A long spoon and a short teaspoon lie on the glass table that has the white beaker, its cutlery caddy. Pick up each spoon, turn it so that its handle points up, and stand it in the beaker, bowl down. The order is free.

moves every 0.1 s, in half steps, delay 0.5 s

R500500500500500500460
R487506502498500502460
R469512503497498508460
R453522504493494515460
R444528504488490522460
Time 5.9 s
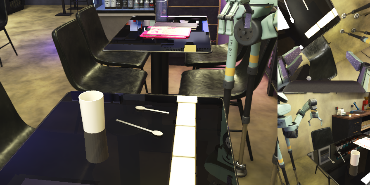C525 R576558491500600494573504568120e658533483

R442534506485490528460e502506498
R440538506484488532460
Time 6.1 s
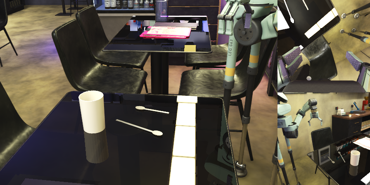C525 R576558491500600494573504568119e658533483

R436546505486486532460
R432552504488486532460
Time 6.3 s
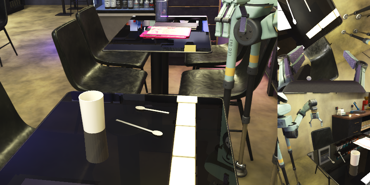C525 R572560491497600492572508569105e656533482

R430560506491486527500e470520472
R428566507499486518500e445520458
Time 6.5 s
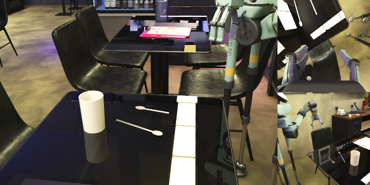C525 R566563492489599487568517571087e655533481

R428572507504486511500e420530447
R429576510505486507500e414530448
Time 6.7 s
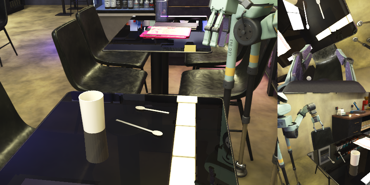C525 R559567492479596481563528573069e656534481

R435576511508484501500
R443576510513484494500
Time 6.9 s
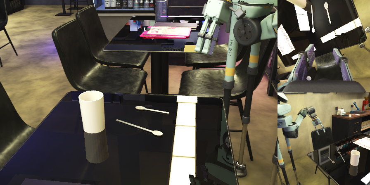C525 R552573493470592475555538574051e655535480

R452572510519486487500
R462564509522488480500
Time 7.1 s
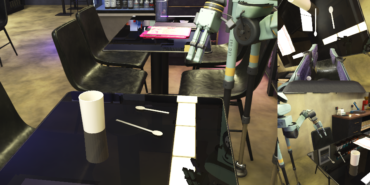C525 R546579493467591474550540576037e649537476

R470560511523488476500
R476558510521490475500e431518488
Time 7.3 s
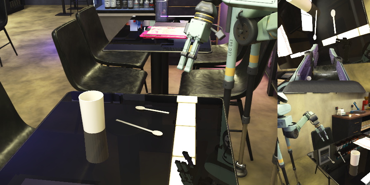C525 R538587494466591474546540580034e640540470

R482562511521492475500e437522491
R487566514518494477500
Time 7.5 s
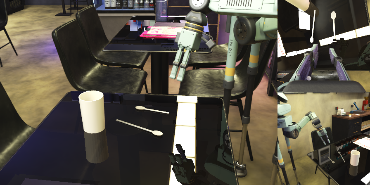C525 R531597496471593478541533585034e630540467

R495558515513496484500
R501546514508500491500
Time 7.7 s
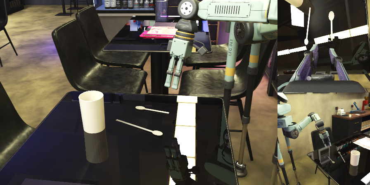C525 R528602496478596483540525588034e622542464

R504530511502500498500
hold
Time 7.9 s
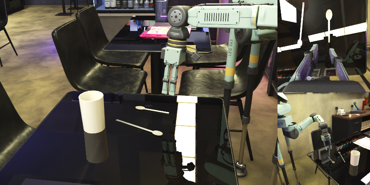C525 R525610498490599492538511592034e614544463

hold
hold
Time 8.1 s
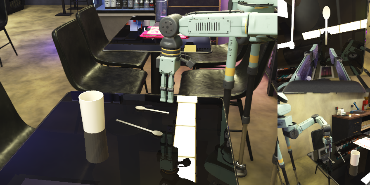C525 R524615499496600497537504593034e607547462

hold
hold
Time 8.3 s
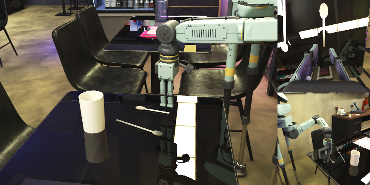C525 R524621501501600500537499593034e605551461

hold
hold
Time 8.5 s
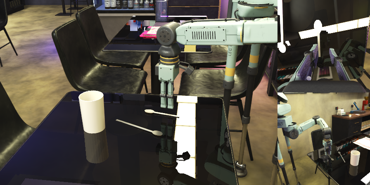C525 R524622501500600500536500593034e605552461

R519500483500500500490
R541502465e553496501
